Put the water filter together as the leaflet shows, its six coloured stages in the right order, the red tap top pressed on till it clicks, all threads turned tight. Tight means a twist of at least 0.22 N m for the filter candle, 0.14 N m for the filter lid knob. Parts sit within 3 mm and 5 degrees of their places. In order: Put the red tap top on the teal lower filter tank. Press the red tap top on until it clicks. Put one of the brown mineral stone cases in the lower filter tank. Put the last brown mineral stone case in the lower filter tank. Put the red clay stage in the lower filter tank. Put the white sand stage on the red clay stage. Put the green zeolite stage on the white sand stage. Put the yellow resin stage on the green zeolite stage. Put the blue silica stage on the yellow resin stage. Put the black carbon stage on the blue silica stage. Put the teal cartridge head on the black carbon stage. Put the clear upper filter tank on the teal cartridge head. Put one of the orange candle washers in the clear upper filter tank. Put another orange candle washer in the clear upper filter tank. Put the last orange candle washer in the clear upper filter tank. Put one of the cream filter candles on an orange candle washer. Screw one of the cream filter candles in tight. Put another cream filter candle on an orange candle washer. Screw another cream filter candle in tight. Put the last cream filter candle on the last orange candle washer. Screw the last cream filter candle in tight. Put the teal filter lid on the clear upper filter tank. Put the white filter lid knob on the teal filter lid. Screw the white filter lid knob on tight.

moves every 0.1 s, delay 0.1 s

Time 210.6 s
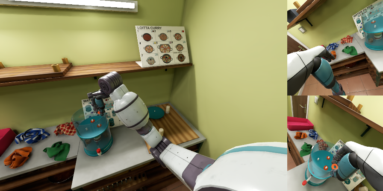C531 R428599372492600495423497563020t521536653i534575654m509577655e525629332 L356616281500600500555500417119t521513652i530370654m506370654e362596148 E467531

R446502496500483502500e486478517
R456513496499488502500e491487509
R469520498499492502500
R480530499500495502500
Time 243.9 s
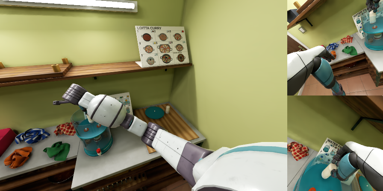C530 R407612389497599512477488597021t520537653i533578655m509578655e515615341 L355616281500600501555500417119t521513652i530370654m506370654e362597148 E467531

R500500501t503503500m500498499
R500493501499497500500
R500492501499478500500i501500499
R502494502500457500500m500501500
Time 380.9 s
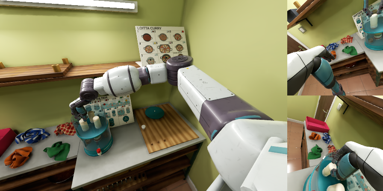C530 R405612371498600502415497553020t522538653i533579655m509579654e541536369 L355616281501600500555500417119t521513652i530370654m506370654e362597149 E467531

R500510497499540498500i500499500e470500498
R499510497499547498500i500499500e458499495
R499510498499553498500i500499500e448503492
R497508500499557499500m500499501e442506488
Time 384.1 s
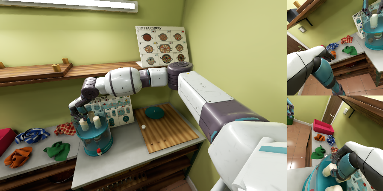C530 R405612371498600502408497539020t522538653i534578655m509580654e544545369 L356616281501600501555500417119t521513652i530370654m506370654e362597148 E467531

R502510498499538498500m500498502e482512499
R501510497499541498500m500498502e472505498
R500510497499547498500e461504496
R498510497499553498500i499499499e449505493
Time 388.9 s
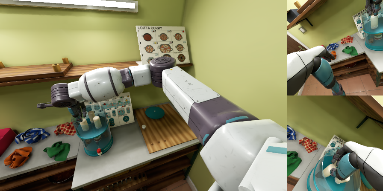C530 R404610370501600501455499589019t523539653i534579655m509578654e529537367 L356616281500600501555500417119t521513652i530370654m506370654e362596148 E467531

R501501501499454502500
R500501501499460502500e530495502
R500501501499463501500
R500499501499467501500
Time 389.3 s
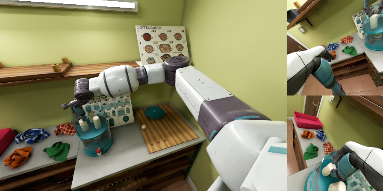C531 R405610370500600502411499545019t522538653i533578655m509578654e542535368 L355616281500600501555500417119t521513652i530370654m506370654e362596148 E467531

R501502501499470501500e509506501
R500501502499470501500
R500504502499477501500
R500514501499489500500
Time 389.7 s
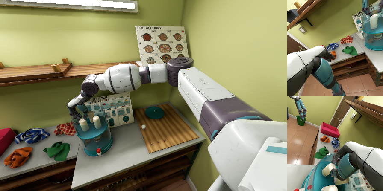C531 R405611371499600502400499505019t522538653i533578655m509578654e544539368 L355616281500600501555500417119t521513652i530370654m506370654e362596148 E467531

R500515500
hold
R502511500499507499500
R502511499499519499500i501501500m500501502e502505501
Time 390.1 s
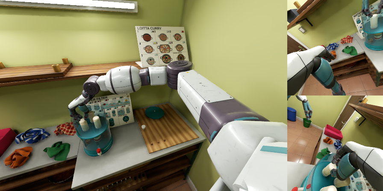C530 R404612371498600502400498506018t522538653i533577654m509577653e544541369 L355616281501600501555500417119t521513652i530370654m506370654e362597149 E467531

R503510498499527498500e503518501
R504510498499530498500m501501503e501531501
R504510499499533498500e494528500
R502510498499537499500
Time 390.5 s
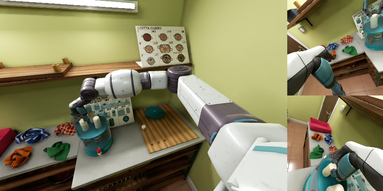C530 R405612371498600501412498548020t522538653i534579655m509579654e544549369 L356616281501600500555500417119t521513652i530370654m506370654e362597148 E467531

R500510497499540499500
R499510496499545498500i499499500m500500502e463504496
R498510497498551498500e451503493
R497509498498555498500e443506490
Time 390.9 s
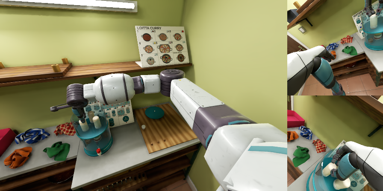C530 R404612370497600501461498592020t522538653i534578655m509579655e530551367 L355616281500600500555500417119t521513652i530370654m506370654e362597149 E467531

R497509500499557498500e439511486
R498501501500543498500m500499500e452507487
R498493500500520498500m500499500
R500491501501491498500m500498499e505499501
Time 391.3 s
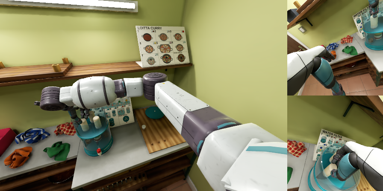C530 R405612370498600500519500598021t521537653i534578655m509580657e514553363 L356616281501600500555500417119t521513652i530370654m506370654e363596148 E467531

R501493501501465499500e533496509
R503499500500450500500e550495512
R504500500500445501500m500500499
R502500501500447501500e551499508
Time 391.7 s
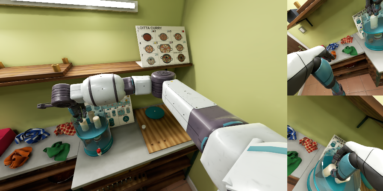C530 R404610370500600501455499589019t521538653i534578655m509577655e530552367 L356616281500600501555501417119t521513652i530370654m506370654e362596148 E467531

R501501501499453501500
R500501501499457501500e531500503
R500500502499461502500e522489501
R501500502499466502500e513476501
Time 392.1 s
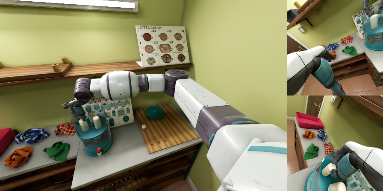C531 R405610370501600502409500542019t521538653i534578655m509578655e544550368 L356616281501600501555500417119t521513652i530370654m506370654e362596148 E467531

R501499501499469501500e505475500
R501502502499471500500e500487500
R499506502499481501500
R499515501499492501500
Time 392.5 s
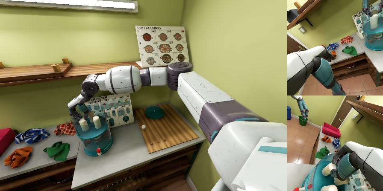C530 R405611371499600502400499504019t521538653i534578655m509578655e544543369 L356616281500600501555500417119t521513652i530370654m506370654e362596148 E467531

R500514500
R502511500499501499500m500502501
R503510499499511499500m500503502e500495500
R503510499499522499500m500503503e500489500
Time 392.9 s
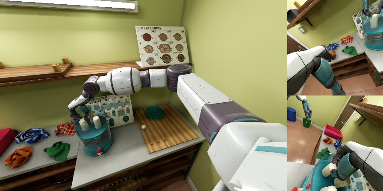C530 R404612371498600502400498508019t521538653i534578654m509577652e544544369 L355616281501600500555500417119t521513652i530370654m506370654e362597148 E467531

R504509498499528498500
R504509498499531498500m500502503
R503510498499534498500
R502510498499537499500
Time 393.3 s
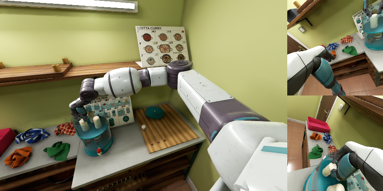C530 R405612371498600502414498551021t521538653i534579655m509580654e542541369 L356616281501600500555500417119t521513652i530370654m506370654e362597148 E467531

R501510498499539499500m501500502e473501498
R500509498498545498500e461499496
R498509498498552498500i500498500m501500502e449502493
R497509499499556498500m500500502e442506489
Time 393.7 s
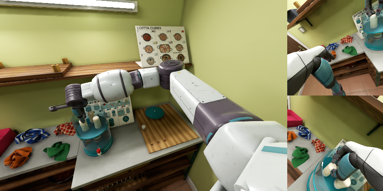C530 R404613370498600500464499593020t521538653i534578654m509580656e528541367 L356616281500600500555500417119t521513652i530370654m506370654e362596148 E467531

R497507501500556498500m500499501e440509485
R498506500500539498500m500499500e457508488
R499506500500516498500
Rt503502500i500502501m500498499
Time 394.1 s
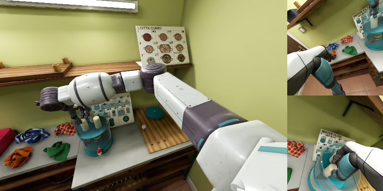C530 R404613370498600501519500598021t519536653i534576654m509579656e513543363 L356616281501600500555500417119t521513652i530370654m506370654e362596148 E467531

Rt503503500m500498499
Rt503503500m500498498
R499506501500501499500t503504500i499502500
R500503501i499502500
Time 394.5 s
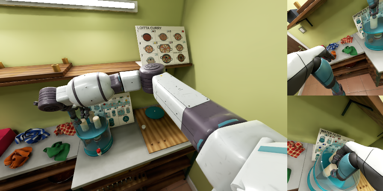C530 R404613370499600501519499598021t520536654i534577654m509579655e511543363 L356616281500600501555500417119t521513652i530370654m506370654e362596148 E467531

R500495501
R500491501500489500500t503504499i500502500m499497498
R500492501500467500500t502504499i500501500e533489509
R502497501500450500500t499500500i501500500m499500500e550490512
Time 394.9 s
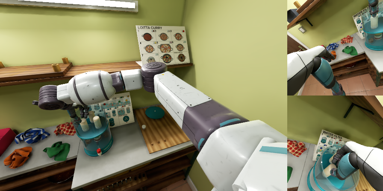C531 R404610370500600501497499600017t523540653i533579654m509577654e518540364 L356616280501600501555500417119t521513652i530370654m506370654e363596148 E467531

R504500500500444501500t498498500i501499500m500501501
R503500501500447501500e552501508
R501501502499454501500i500499500
R500500501499459502500e531494503
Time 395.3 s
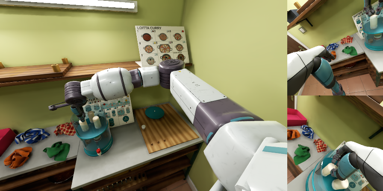C531 R404610370501600502428499569019t522538653i534578654m509578655e537540368 L355616281500600501555501417119t521513652i530370654m506370654e361596148 E467531

R500502501499462502500
R500499501499466501500e515499501
R500500502499469501500
R500500502499470501500
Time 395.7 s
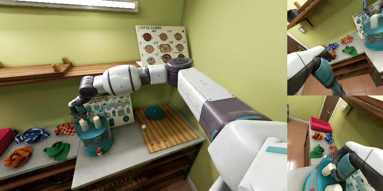C531 R405610370500600502403499524019t522538653i534578654m509578655e544538368 L356616281500600501555500417119t521513652i530370654m506370654e362596148 E467531

R500507501499477501500
R500513501499489501500e499510500
R500514500499497500500
R501510499
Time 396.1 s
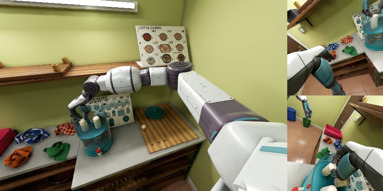C531 R404612371498600502400498502018t522538653i534577654m509577654e544542369 L355616281500600501555500417119t521513652i530370654m506370654e362596148 E467531

R502510499499507499500m501501501
R503510499499518499500e499485500
R503509499499526498500m501502502e497481500
R504509498499528498500e495489500
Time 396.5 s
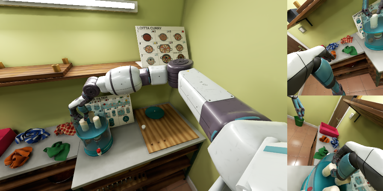C530 R404612371498600502403498525019t522538653i534578654m509578653e544537369 L356616281501600500555500417119t521513652i530370654m506370654e362597148 E467531

R503510498499530498500e491497499
R502510498499535498500m500501502e484500499
R501510497499538499500m500501503e477501498
R500510498499542499500i499500501m500500503e468502497
